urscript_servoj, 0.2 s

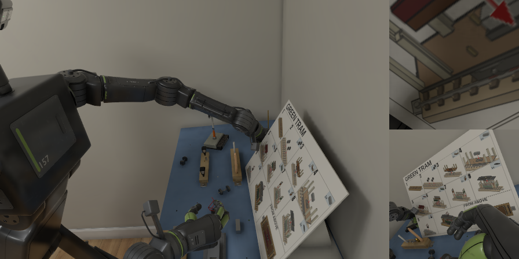R joints 39 46 -67 109 -141 12 -88, 462 -8 130, -5 94 -35, 100 5 0, 30, tips 15 24 124, 24 69 125, 6 69 126, -10 40 66, -21 39 59. L joints 69 36 -92 51 44 -46 45, 655 392 -2, -5 28 -96, -98 -19 0, 2, tips 17 -31 106, 19 -54 108, 6 -43 74, -10 -40 66, -21 -39 60. Torso joints 461. Base. Camera 571 -480 635, -20 85 -49, 98 14 -14
servoj([0.6782, 0.8076, -1.1691, 1.8982, -2.4648, 0.2025, -1.5319]) # right
rq_move(175) # right
set_thumb([0.015, 0.024, 0.124]) # right
set_index([0.024, 0.069, 0.125]) # right
set_middle([0.006, 0.069, 0.126]) # right
set_ring([-0.010, 0.040, 0.066]) # right
set_little([-0.021, 0.039, 0.059]) # right
servoj([1.2001, 0.6270, -1.6015, 0.8883, 0.7735, -0.8049, 0.7823]) # left
rq_move(248) # left
set_thumb([0.017, -0.031, 0.106]) # left
set_index([0.019, -0.054, 0.108]) # left
set_middle([0.006, -0.043, 0.074]) # left
set_ring([-0.010, -0.040, 0.066]) # left
set_little([-0.021, -0.039, 0.060]) # left
set_torso([0.461])
set_base([0.000, 0.000, 0.0000])

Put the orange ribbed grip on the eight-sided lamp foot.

set_ring([-0.010, 0.040, 0.065]) # right
servoj([1.1972, 0.6244, -1.6031, 0.8847, 0.7747, -0.8050, 0.7805]) # left
rq_move(255) # left
set_thumb([0.018, -0.035, 0.105]) # left
set_index([0.019, -0.052, 0.107]) # left
set_middle([0.006, -0.043, 0.072]) # left
set_ring([-0.010, -0.040, 0.064]) # left
set_little([-0.021, -0.039, 0.058]) # left
set_base([0.000, 0.000, -0.0004])
